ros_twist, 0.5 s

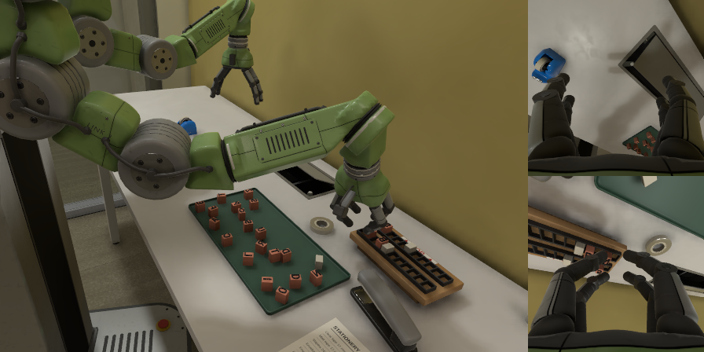R 575 -172 90, 31 27 -91, -67 74 -1, 21, tips 18 -19 147, 18 18 147, -18 18 147, -18 -18 147. L 409 421 162, 0 0 -100, 86 -50 0, 126, tips 18 74 147, 18 -74 147, -18 -74 147, -18 74 147. Base. Camera 233 -716 504, 21 85 -48, 98 -21 6

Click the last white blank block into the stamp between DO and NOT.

right_twist: {linear: {x: -0.149, y: -0.030, z: -0.057}, angular: {x: -0.08, y: 0.06, z: 0.83}}
right_gripper: {position: 0.020}
right_thumb: {thumb_x: 0.000, thumb_y: 0.002, thumb_z: 0.000}
right_index: {index_x: 0.000, index_y: -0.003, index_z: 0.000}
right_middle: {middle_x: 0.000, middle_y: -0.002, middle_z: 0.000}
right_ring: {ring_x: 0.000, ring_y: 0.002, ring_z: 0.000}
left_twist: {linear: {x: 0.000, y: 0.000, z: 0.000}, angular: {x: 0.00, y: 0.00, z: 0.00}}
left_gripper: {position: 0.126}
left_thumb: {thumb_x: 0.000, thumb_y: 0.000, thumb_z: 0.000}
left_index: {index_x: 0.000, index_y: 0.000, index_z: 0.000}
left_middle: {middle_x: 0.000, middle_y: 0.000, middle_z: 0.000}
left_ring: {ring_x: 0.000, ring_y: 0.000, ring_z: 0.000}
cmd_vel: {linear: {x: 0.000, y: 0.000}, angular: {z: 0.000}}
